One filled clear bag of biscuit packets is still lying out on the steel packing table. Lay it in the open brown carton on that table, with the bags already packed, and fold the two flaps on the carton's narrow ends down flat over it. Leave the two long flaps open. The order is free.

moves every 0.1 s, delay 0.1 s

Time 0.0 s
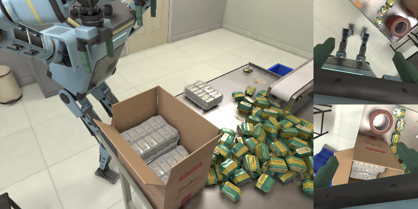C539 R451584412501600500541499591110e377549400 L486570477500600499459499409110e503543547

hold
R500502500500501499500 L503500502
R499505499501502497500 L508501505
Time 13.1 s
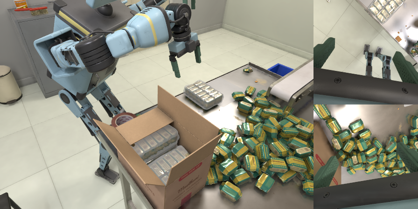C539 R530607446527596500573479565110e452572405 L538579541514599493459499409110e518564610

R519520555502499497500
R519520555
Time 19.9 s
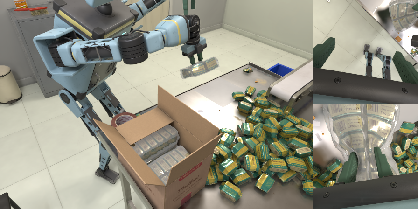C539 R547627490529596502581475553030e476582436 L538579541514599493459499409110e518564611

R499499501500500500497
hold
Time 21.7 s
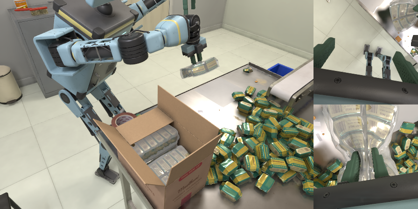C539 R547628490529596502581475553022e476582436 L538579541514599493459499409110e518564611

R500498500500500499497
R500498500
R500498500500500500497
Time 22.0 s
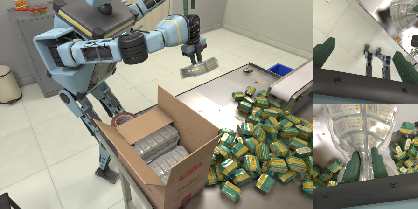C539 R547628490529596502581475553021e476582435 L538579541514599493459499409110e518564611

hold
R499499500500500500497
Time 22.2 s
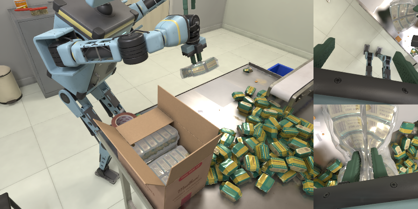C539 R547628490529596502581474553021e476582435 L538579541514599493459499409110e518564611

R499499500
R500499500500501500497
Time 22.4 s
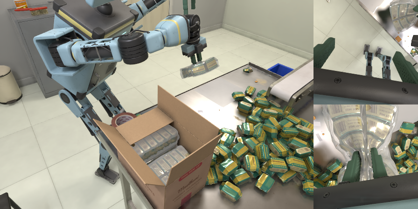C539 R547628490529596502581475553020e476582435 L538579541514599493459499409110e518564611

hold
R499499500500500500497
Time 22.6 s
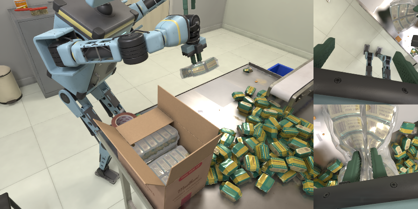C539 R547628490529596502581475552020e476582436 L538579541514599493459499409110e518564611

R499498500
R500498500500500499497
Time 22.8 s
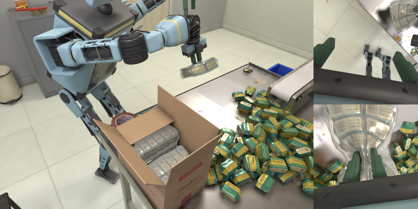C539 R547628490528596502582475552019e476582436 L538579541514599493459499409110e518564611

hold
R500499500500500500497
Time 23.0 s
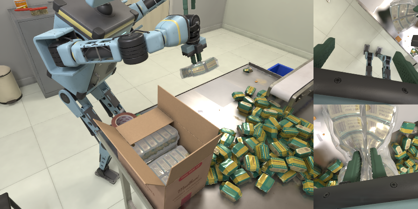C539 R547628490529596502581474552018e476582435 L538579541514599493459499409110e518564611

hold
R499498500500500500497
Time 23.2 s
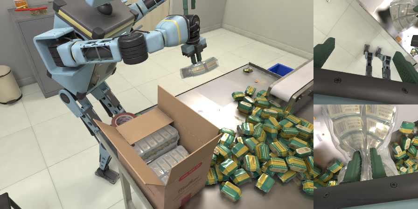C539 R547628490529596502581474552018e476582435 L538579541514599493459499409110e518564611

R499498500
R500498500500500500497
hold
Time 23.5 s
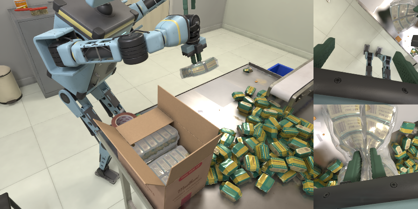C539 R547628490529596502581475552017e476582435 L538579541514599493459499409110e518564611

hold
R499499500500500499497
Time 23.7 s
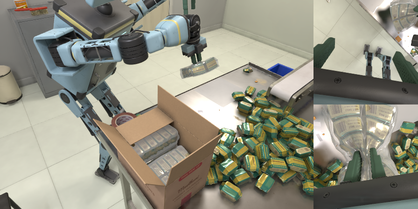C539 R547628489528596502581475552017e476582436 L538579541514599493459499409110e518564611

hold
hold
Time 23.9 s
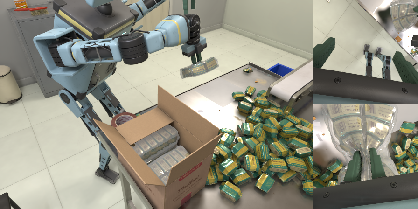C539 R547628490529596502581474552017e476582435 L538579541514599493459499409110e518564611

hold
R499494495500501500497
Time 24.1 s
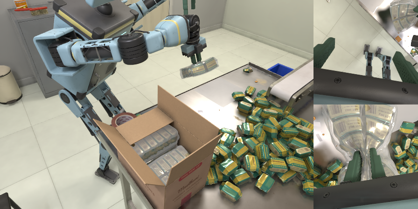C539 R547628490529596502581474552017e476582435 L538579541514599493459499409110e518564611

R497489487501503500500
R495482476502506501500
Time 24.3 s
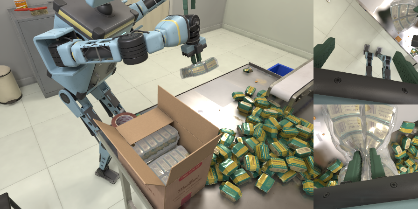C539 R547627489529596502582474552016e475582435 L538579541514599493459499409110e518564611

R493475467502509501500e488488480
R491468459503511501500e483484475
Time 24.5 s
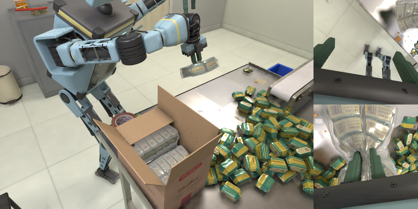C539 R546624484528596502584474548016e474581431 L538579541514599493459499409110e518564611

R490464453504513501500e480484473
R490462450504513501497e478484474
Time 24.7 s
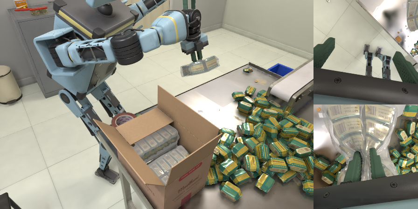C539 R544617475528596502588474540016e470577426 L538579541514599493459499409110e518564611

R489463450503513501500e479484478
R489463450503514501500
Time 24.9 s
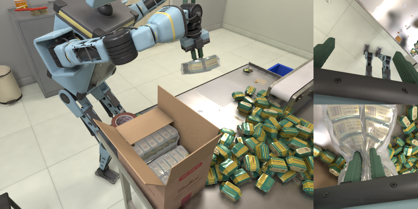C539 R542609464527596502591474531016e466574420 L538579541514599493459499409110e518564611

R489464450504514501500
R488467448504514501500
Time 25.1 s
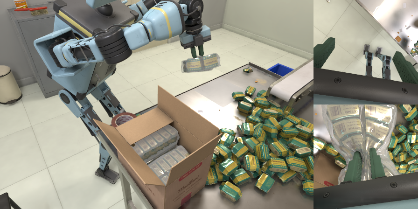C539 R540602453527596502594474520016e461571416 L538579541514599493459499409110e518564610

R486473447504515501500
R484480445504517500500e476494480
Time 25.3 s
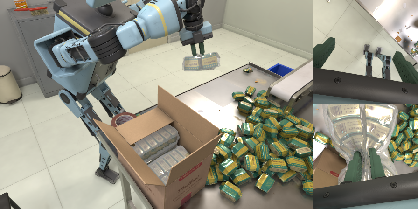C539 R538594442526597502596474509016e457569412 L538579541514599493459499409110e518564610

R482486443504518499500e474496478
R480490443505519498500e474501477
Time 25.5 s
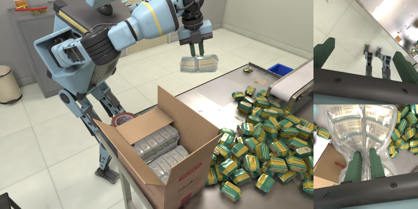C539 R535590430526597502596474496016e453568407 L538579541514599493459499409110e518564611

R479492442505519498500e474504478
R479493442505519498500e476503481
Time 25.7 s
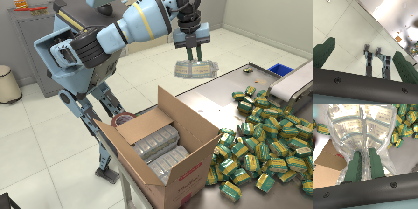C539 R531588417528596502595473481016e447568402 L538579541514599493459499409110e518564611

R479495443504518499500e477502485
R477497444504517498500e477503485
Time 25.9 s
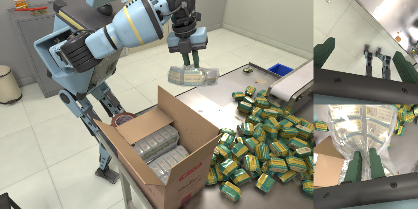C539 R526587404529596502591473467016e442569398 L538579541514599493459499409110e518564611

R477499447504516497500e477506485
R476501448504515497500e479508486
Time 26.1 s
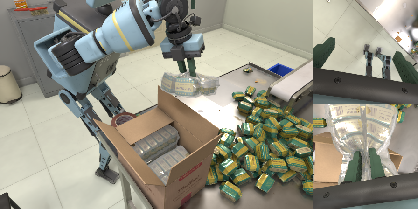C539 R522586392530595502585474455016e437570394 L538579541514599493459499409110e518564611

R477504450504513497500e481507488
R480510456504511498500e484509490
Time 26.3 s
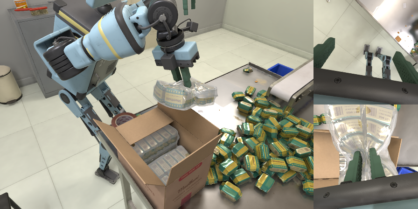C539 R517587380533594502579474444016e432572391 L538579541514599493459499409110e518564611

R484517465503509498500e486511490
R490528478502505499500e486514490
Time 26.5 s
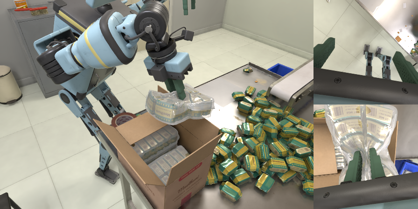C539 R512589370534594502573474437016e428574389 L538579541514599493459499409110e518564611

R495536488502502500497
R499542495502501501500
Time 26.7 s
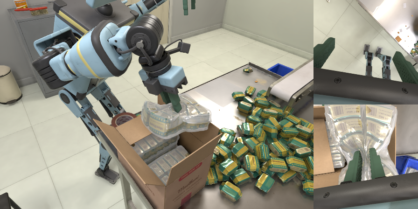C539 R510595364535594502570475433016e425577387 L538579541514599493459499409110e518564611

R502544499502500501500
R502544501
